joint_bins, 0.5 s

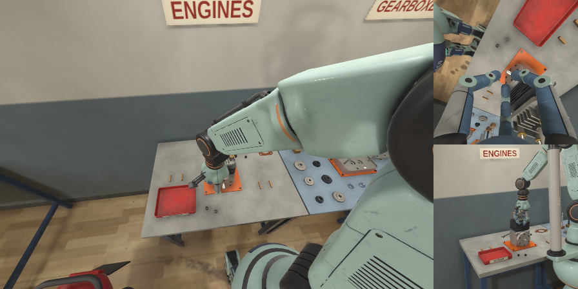R joints -30 4 130 -4 41 29, 291 172 218, 0 1 -100, 100 7 0, 22, tips 0 -19 146, 16 10 146, -16 9 146. Torso joints 296. Base. Head -8 50. Camera 47 199 744, 64 -9 -77, -14 -99 0

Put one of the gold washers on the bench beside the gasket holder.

147 127 65 134 190 151 39 128 128 128 128 128 128 128 128 128 128 128 128 128 128 128
